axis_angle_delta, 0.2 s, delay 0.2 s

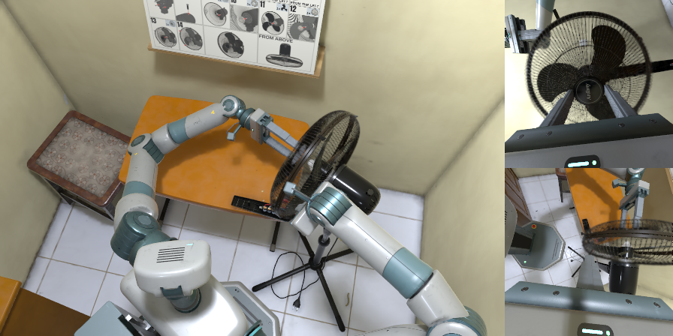R 419 -38 1113, 14 35 -93, 98 5 17, 0. L 594 126 988, 6 -100 -1, 0 1 -100, 77. Base. Camera 39 -265 2259, 30 32 -90, 69 -73 -3

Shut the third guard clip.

right position: -5.4 7.5 -3.1; rotation: 0.82 -0.56 0.15 4.2
left position: 0.0 -0.2 -0.1; rotation: 0.97 -0.15 -0.20 0.5; gripper: 6.7
base: 0.0 0.0 0.0
